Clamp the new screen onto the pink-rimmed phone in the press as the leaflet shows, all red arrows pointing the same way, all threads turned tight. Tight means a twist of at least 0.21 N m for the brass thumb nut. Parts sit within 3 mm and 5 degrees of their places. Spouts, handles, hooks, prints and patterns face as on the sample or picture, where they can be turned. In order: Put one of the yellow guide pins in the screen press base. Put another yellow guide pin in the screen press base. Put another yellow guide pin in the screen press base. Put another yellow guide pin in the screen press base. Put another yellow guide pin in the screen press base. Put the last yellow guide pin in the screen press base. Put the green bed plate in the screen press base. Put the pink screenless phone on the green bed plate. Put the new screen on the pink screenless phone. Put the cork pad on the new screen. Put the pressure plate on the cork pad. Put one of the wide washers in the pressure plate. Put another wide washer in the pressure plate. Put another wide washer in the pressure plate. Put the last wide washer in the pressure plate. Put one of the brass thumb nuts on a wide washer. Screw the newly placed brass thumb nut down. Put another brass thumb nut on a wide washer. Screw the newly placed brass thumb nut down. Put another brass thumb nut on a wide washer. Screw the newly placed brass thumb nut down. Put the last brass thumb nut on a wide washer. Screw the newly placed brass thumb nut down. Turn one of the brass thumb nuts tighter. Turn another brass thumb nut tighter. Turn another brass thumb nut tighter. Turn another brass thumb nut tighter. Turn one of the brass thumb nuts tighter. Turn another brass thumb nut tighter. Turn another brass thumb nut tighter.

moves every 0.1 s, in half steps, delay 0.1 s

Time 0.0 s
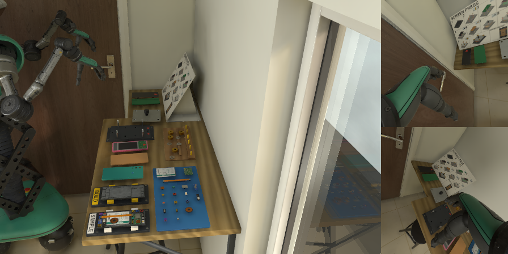C529 R389656638500600499574501568096t515488623i521606624m504606625r487607622l472604602e331662571 L358650730499600500427500432096t515512623i521394624m504394625r487393622l472396602e279655743

hold
B500498499
B501494496
B503487491
B505479486
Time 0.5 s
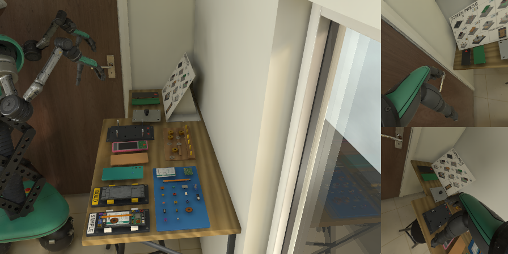C529 R389655636500600499574501567096t515488623i521606624m504606625r487607622l472604602e331662570 L359650729500600500426500433096t515512623i521394624m504394625r487393622l472396602e280655743

B506472481
B507466477
B508461473
B509456470
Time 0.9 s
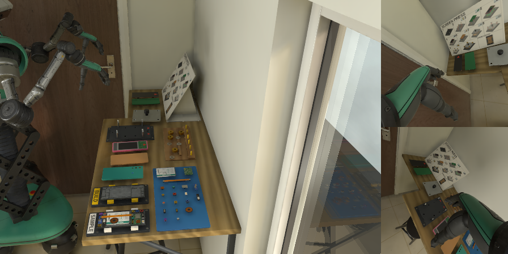C529 R398656621500600499578501563096t515488623i521606624m504606625r487607622l472604602e336662560 L373650715499600500422500437096t515512623i521394624m504394625r487393622l472396602e293655735

B509451467
B510446464
B510443461
B511440458
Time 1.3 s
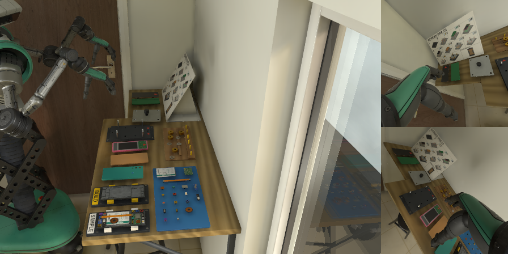C529 R410655594500600499584501555096t515488623i521606624m504606625r487607622l472604602e342662540 L395650690499600500416500445096t515512623i521394624m504394625r487393622l472396602e316655718

B511437457
B512435456
B512435456
B512435455
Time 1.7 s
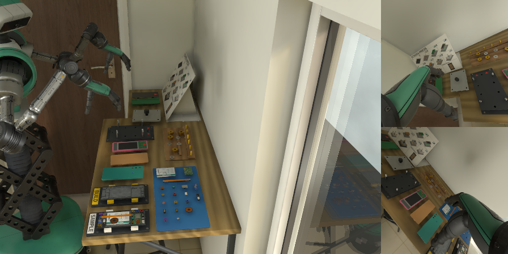C529 R422656558500600499590501544096t515488623i521606624m504606625r487607622l472604602e347662514 L419650656499600501410500456096t515512623i521394624m504394625r487393622l472396602e344655694

B512436456
B511437457
B511439459
B511442461
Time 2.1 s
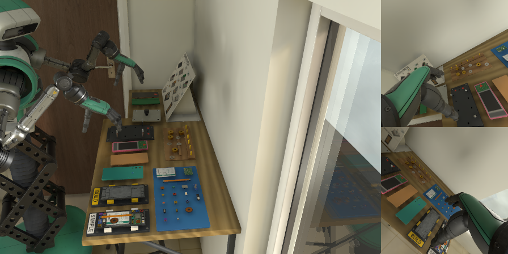C529 R429656521499600499595501532096t515488623i521606624m504606625r487607622l472604602e349662487 L438650618499600501405500468096t515512623i521394624m504394625r487393622l472396602e369655666

B511446463
B509451466
B508455469
L496498504 B508460473
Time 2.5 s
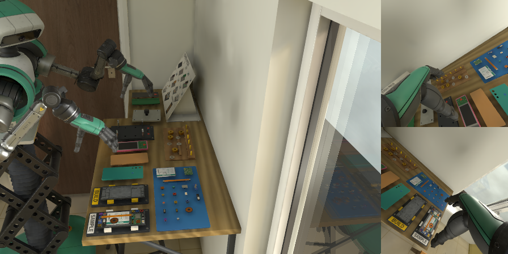C529 R431656489499600500598501522096t515488623i521606624m504606625r487607622l472604602e347662463 L450651585499600501402500478096t515512623i521394624m504394625r487393622l472396602e387655639

B507466477
B506473481
B504479485
B503486490
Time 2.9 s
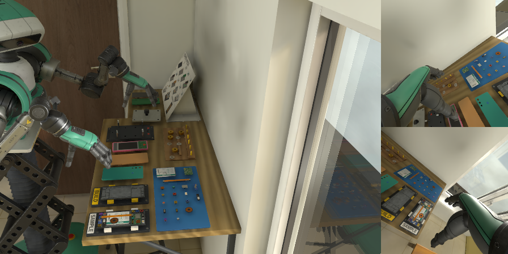C529 R430656470499600500599501515096t515488623i521606624m504606625r487607622l472604602e345662448 L456650564500600501401500484096t515512623i521394624m504394625r487393622l472396602e397655621

B502493495
hold
hold
hold
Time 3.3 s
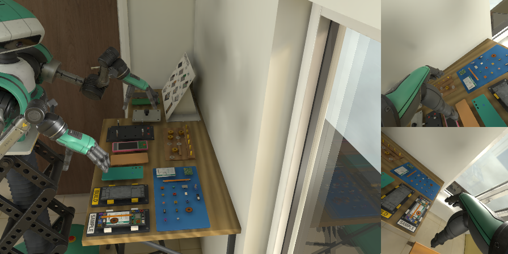C529 R430656466499600500599501514096t515488623i521606624m504606625r487607622l472604602e344662444 L457650560500600501401500486096t515512623i521394624m504394625r487393622l472396602e399655616

hold
hold
R500502498 L500500498
R500510500e510520506 L500510500e505500512
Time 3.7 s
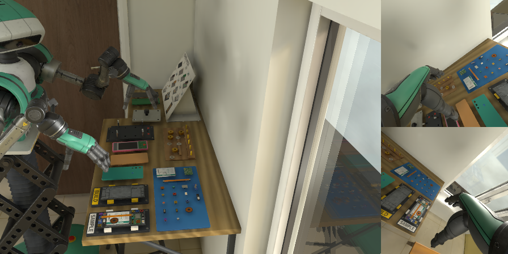C529 R430656467499600499599501514096t515488623i521606624m504606625r487607622l472604602e344662445 L457650560500600501401500486096t515512623i521394624m504394625r487393622l472396602e399655616

R500524502e518544511 L500526502e511512518
R502540502e523564513 L502542502e513528519
R502552502500500502500e521572517 L504552500500500502500e513538519
R502556500e515572519 L502556500e513536521
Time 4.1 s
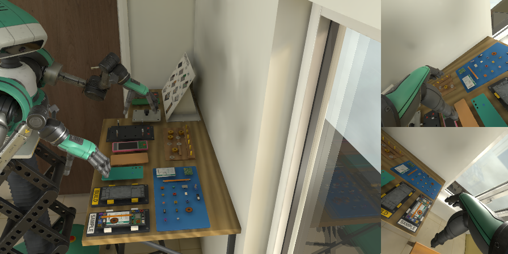C529 R430662467499600499599501514096t515488623i521606624m504606625r487607622l472604602e347670447 L457657561500600501401500485096t515512623i521394624m504394625r487393622l472396602e401657619

R500550500e513562515 L500548500e513532521
R500542500e514556511 L498540500e515530517
R500538500e516552507 L498536500e515530515
R500540500e514554507 L500540500e517530515
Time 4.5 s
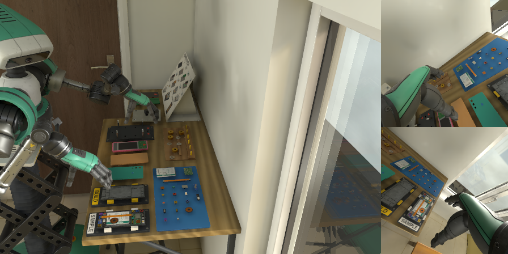C529 R430673467499600499599501514096t515488623i521606624m504606625r487607622l472604602e350683450 L457668561499600501401499485096t515512623i521394624m504394625r487393622l472396602e404665623

R500540500e516556509 L500540500e517530515
R498540500e518558511 L500538500e517528517
R498534500e520554509 L498532500e519524515
R498524500e524546505 L496520500e520520509
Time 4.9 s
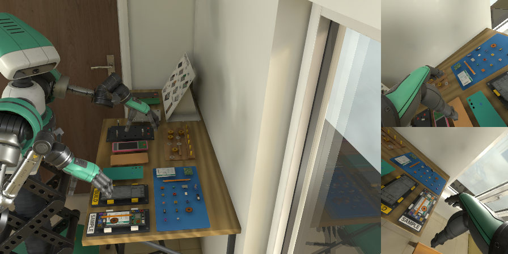C529 R430681467499600499599501514096t515488623i521606624m504606625r487607622l472604602e353695452 L457676561499600501401499485096t515512623i521394624m504394625r487393622l472396602e407671626

R498508500500500498500e520528503 Le512508504
L498498500
hold
hold
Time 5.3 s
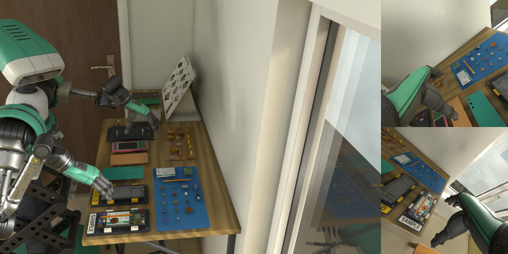C529 R430683467500600499599500514096t515488623i521606624m504606625r487607622l472604602e357702452 L457677561499600501401499485096t515512623i521394624m504394625r487393622l472396602e410673627

hold
hold
Li499500500m500507500r500502500
Li497500500m500533494r500520501l501508504
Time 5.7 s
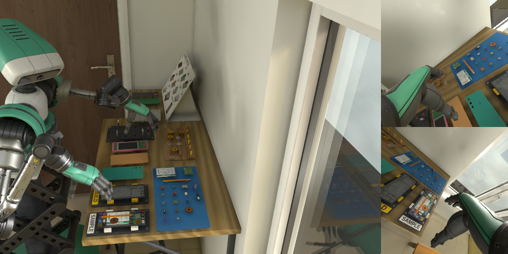C529 R430683467500600499599500514096t515488623i521606624m504606625r487607622l472604602e357701453 L456678561499600501401499485096t515512623i521394624m504394625r487393622l472396602e410673627

Li495500500m501556473r501552487l503537506
Li495500500m502551457r502563458l507561486
Lm502529460r502543447l506555457
Lr502515460l504527453
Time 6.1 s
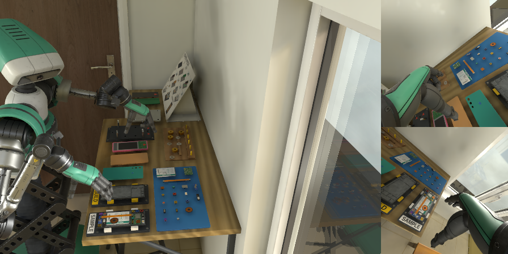C529 R430683467500600499599500514096t515488623i521606624m504606625r487607622l472604602e357701453 L456678561499600501401499485073t515512623i516395624m505453592r489455596l476448601e410673627

Lm501503491r501501486l501504471
Lm500500494r500500498l500499493
Lr500500497l501500497
Ll500500498
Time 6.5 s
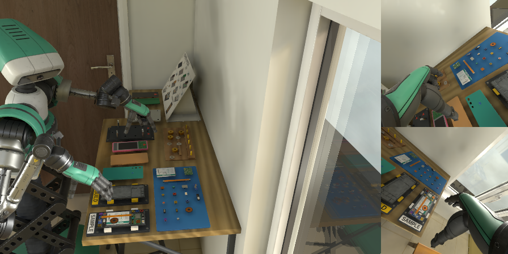C529 R430683467500600499599500514096t515488623i521606624m504606625r487607622l472604602e357701453 L456678561499600501401499485072t515512623i515395624m506457575r490460570l479461562e410673627

Lr500500498
Lr500500499
Lt500498501i500506502
L510504508t500493502i500513502e499494514
L521510517500500498500t500488501i500516501e499486528
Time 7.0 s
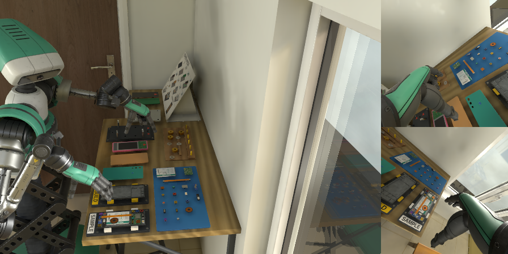C529 R430683467500600499599500514096t515488623i521606624m504606625r487607622l472604602e357701453 L457678561499600501401499486070t515511623i515398625m506456574r490460567l479461560e410673627

L529512523t500487501i500512500e499480536
L529514525t500490500i500509500e499480536
L529514525i500511500e497478534
L529514525t500497498i500511500e497478532
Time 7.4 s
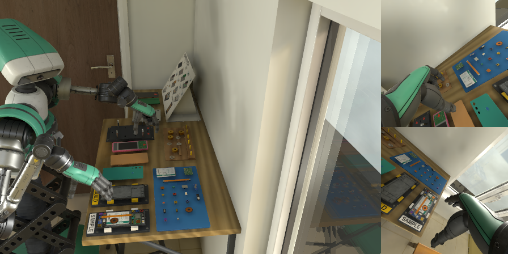C529 R430683467500600499599500514096t515488623i521606624m504606625r487607622l472604602e357702453 L463681565500600501401500485046t515496626i515414626m506456574r490460567l479461560e410669633

L529512525498500500500t500492499i500511499e497476528
L529514525t500489500i500512500e495480528
L531512525t500488500i500512500e495486522
L531514525t500489500i500510500e495496516
